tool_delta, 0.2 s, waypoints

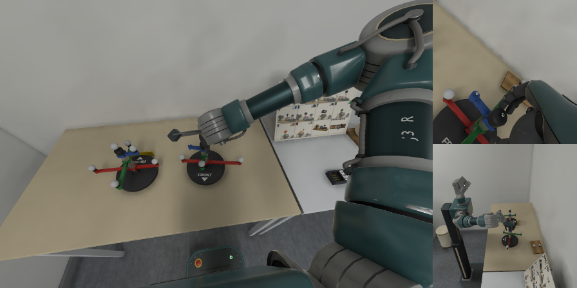R -41 448 346, 0 100 0, -22 0 97, 43, tips 15 18 124, 24 75 126, 6 75 125, -10 40 66, -21 39 60. Base. Head -8 52. Camera 633, 0 79 61, 100 0 0

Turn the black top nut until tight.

R511499500500500501499t500500500i500500500m500500500r500500500l501500500 B500500500 E500500
